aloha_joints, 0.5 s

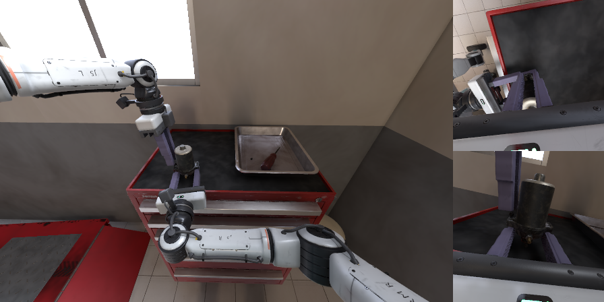R joints 56 -7 -91 82 -34 -82 -92, 577 152 32, 99 13 -1, 13 -99 5, 55. L joints 121 27 -124 69 -52 81 121, 563 197 83, 0 -10 -100, 100 0 0, 20. Torso joints 360. Camera 159 2 389, 83 2 -56, 2 -100 0
[2.113, 0.466, -2.173, 1.201, -0.916, 1.412, 2.115, 0.16, 0.971, -0.128, -1.581, 1.426, -0.588, -1.430, -1.604, 0.43, 0.360]

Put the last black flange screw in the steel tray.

[2.101, 0.468, -2.176, 1.219, -0.924, 1.389, 2.125, 0.16, 0.972, -0.128, -1.581, 1.428, -0.589, -1.432, -1.605, 0.35, 0.361]
